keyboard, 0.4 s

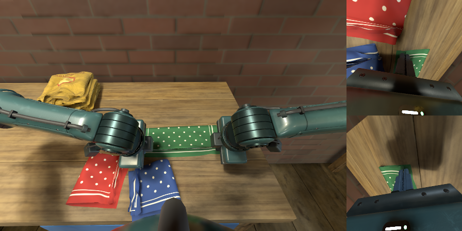R 141 386 288, 1 89 46, 1 46 -89, 2. L -95 388 278, 1 89 46, 0 -46 89, 2. Base. Head 0 42. Camera 1228, 0 67 74, 100 0 0

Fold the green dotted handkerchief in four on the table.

R> r1 s4 z12 L> r1 s4 z12
